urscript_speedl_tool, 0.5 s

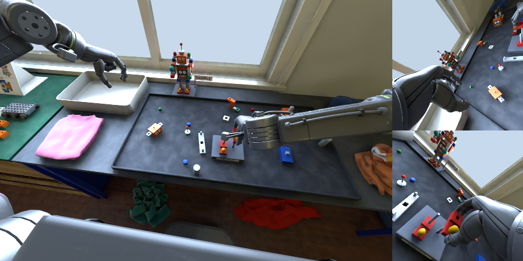R 149 423 310, 1 100 10, 12 -10 99, 52, tips 13 7 105, 20 71 106, 5 71 105, -8 35 47, -18 34 43. L -254 270 411, 1 100 0, -61 1 -79, 36, tips 13 -15 105, 20 -63 106, 5 -64 105, -8 -34 56, -18 -33 50. Base. Camera 552, 0 79 61, 100 0 0

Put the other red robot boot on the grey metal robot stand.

speedl(in_tool([0.000, -0.002, 0.006, 0.00, 0.03, 0.00]), a=5) # right
rq_move(136) # right
set_thumb([0.000, 0.000, 0.000]) # right
set_index([0.000, 0.000, 0.000]) # right
set_middle([0.000, 0.000, 0.000]) # right
set_ring([0.000, 0.000, 0.000]) # right
set_little([0.000, 0.002, -0.002]) # right
speedl(in_tool([0.000, 0.000, 0.000, 0.00, 0.00, 0.00]), a=5) # left
rq_move(140) # left
set_thumb([0.000, 0.000, 0.000]) # left
set_index([0.000, 0.000, 0.000]) # left
set_middle([0.000, 0.000, 0.000]) # left
set_ring([0.000, 0.000, 0.000]) # left
set_little([0.000, 0.000, 0.000]) # left
set_base([0.000, 0.000, 0.000])
